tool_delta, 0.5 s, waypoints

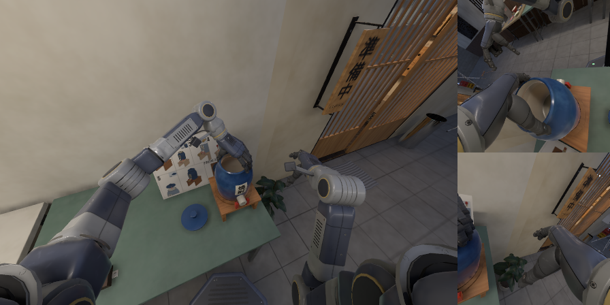R 233 457 349, -17 93 34, 35 -26 90, 96, tips 15 -12 123, 24 105 124, 6 106 125, -10 40 67, -22 39 60. L 15 484 395, 2 100 4, -90 0 44, 96, tips 19 13 122, 22 -115 119, 3 -114 123, -13 -112 119, -28 -105 101. Base. Camera 785, 0 72 69, 100 0 0

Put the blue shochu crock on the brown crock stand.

R497504494500500500500t500500500i499500500m500500500r500500500l500500500 L501499504500500500500t498482503i499513505m501508502r500503501l500500500 B500500500
